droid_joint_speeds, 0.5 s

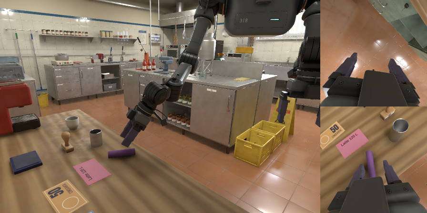R joints 23 13 -6 57 32 -58 30, 594 -482 64, 28 -49 -82, -85 -52 2, 56. L joints 22 -7 -18 85 3 -107 16, 529 83 184, 0 0 -100, 0 -100 0, 94. Torso joints 651. Base. Camera 1170 -174 392, -91 -27 -30, -29 96 1

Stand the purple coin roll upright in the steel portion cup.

[0.04, -0.02, -0.07, -0.03, 0.07, -0.06, -0.01, 0.40, 0.00, 0.00, 0.00, -0.01, 0.00, 0.00, 0.00, 0.00, 0.000, 0.000, 0.000, 0.000]
